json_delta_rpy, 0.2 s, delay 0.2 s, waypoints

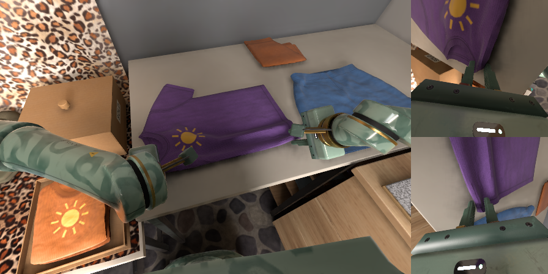R 415 -296 146, 50 6 -86, 86 11 51, 22. L 369 85 145, 50 6 -86, -86 -10 -50, 22. Base. Head -8 56. Camera 169 -10 563, 55 -8 -83, -14 -99 0

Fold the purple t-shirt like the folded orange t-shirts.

{"right": {"position": {"x": -5.4, "y": -1.3, "z": 12.7}, "rotation": {"roll": -0.3, "pitch": 1.4, "yaw": 0.0}}, "left": {"position": {"x": -7.1, "y": 0.0, "z": 13.6}, "rotation": {"roll": 0.0, "pitch": -0.6, "yaw": 0.0}}}
